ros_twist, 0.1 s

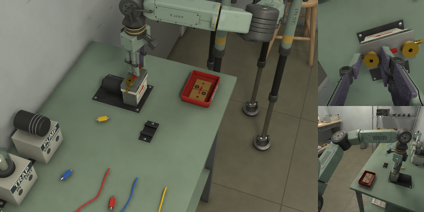R 478 -471 118, 0 0 -100, 78 -62 0, 33. Base. Camera 1483 -398 1057, -66 0 -75, 1 100 -2

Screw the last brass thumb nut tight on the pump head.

twist: {linear: {x: 0.000, y: 0.000, z: 0.000}, angular: {x: 0.00, y: 0.00, z: -0.97}}
gripper: {position: 0.022}
cmd_vel: {linear: {x: 0.000, y: 0.000}, angular: {z: 0.00}}
